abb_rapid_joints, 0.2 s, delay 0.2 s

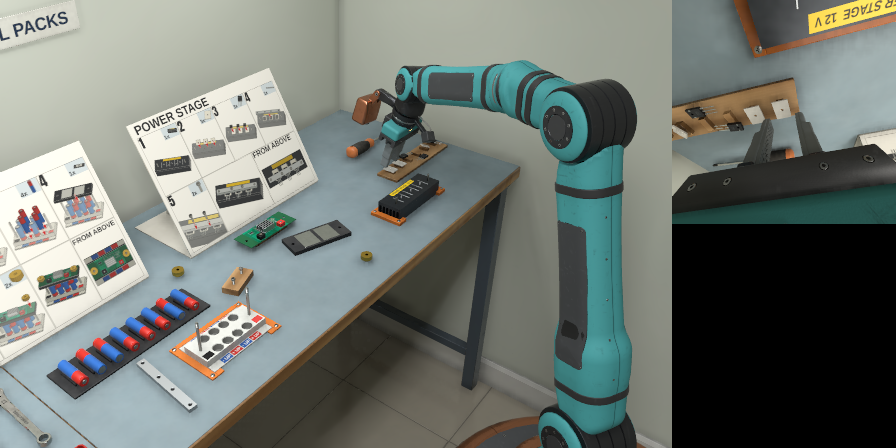R joints -16 11 97 9 56 -32, 777 244 46, 21 21 -96, -70 71 0, 32. Camera -718 566 850, 83 -10 -55, -13 -99 -1
MoveAbsJ [-16.5,11.2,97.3,9.5,56.5,-32.3], vmax, fine, tool0;
g_MoveTo 31.9;

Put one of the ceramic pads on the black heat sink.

MoveAbsJ [-16.6,11.7,98.2,9.3,55.2,-32.8], vmax, fine, tool0;
